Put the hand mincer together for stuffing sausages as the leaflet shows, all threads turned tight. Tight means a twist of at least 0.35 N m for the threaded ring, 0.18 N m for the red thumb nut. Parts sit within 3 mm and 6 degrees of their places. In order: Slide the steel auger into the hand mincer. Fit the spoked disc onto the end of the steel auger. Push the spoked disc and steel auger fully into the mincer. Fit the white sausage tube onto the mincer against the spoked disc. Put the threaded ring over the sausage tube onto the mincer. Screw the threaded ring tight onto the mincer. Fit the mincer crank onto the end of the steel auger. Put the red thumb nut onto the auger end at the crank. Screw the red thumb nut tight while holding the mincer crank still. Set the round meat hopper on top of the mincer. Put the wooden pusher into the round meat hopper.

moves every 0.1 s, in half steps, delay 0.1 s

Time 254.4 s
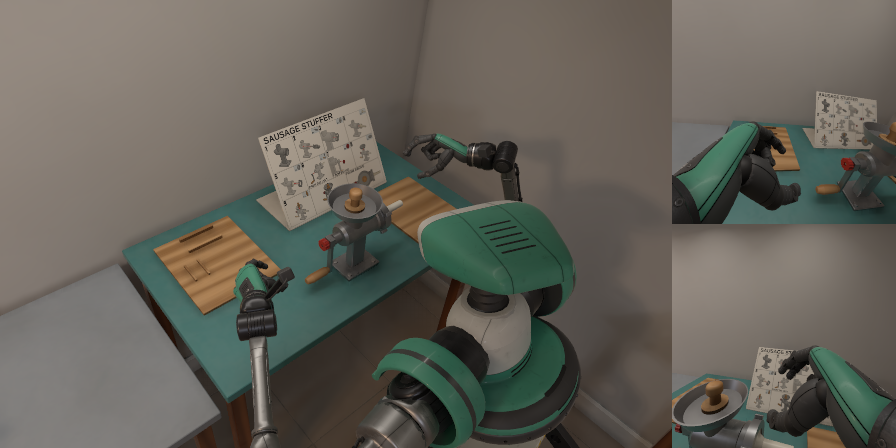C542 R560686515423564495455452575054t515512624i524581626m506581625r490540566l479539559e641746497 L473713438540563567575520437031t515485624i515422625m506456574r490460566l479461559e492701309

hold
hold
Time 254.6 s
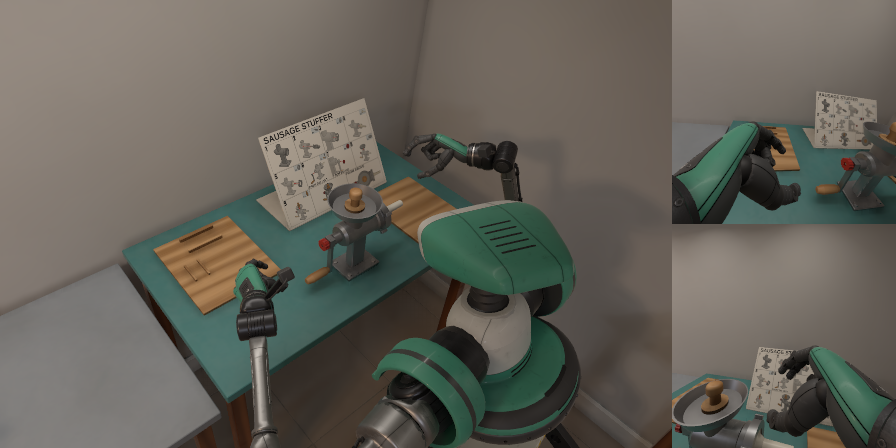C542 R560686515423564495455452575054t515512624i524581626m506581625r490540566l479539559e641746497 L473713438540563567575520437031t515485624i515422625m506456574r490460566l479461559e492701309

done
